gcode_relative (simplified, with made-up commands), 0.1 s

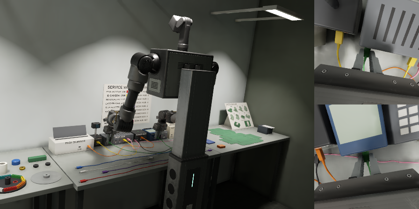R 496 -200 807, 31 2 -95, 7 -100 1, 16. L 497 223 809, 25 2 -97, 8 -100 0, 16. Base. Camera -1192 1019 1436, 81 -57 -17, -56 -82 10

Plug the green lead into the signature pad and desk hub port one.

T1 G91 G1 X0.6 Y0.0 Z0.0 A0.0 B0.2 C0.0 S30.9
T2 G91 G1 X0.6 Y0.0 Z-0.1 A0.0 B-0.2 C0.0 S30.9
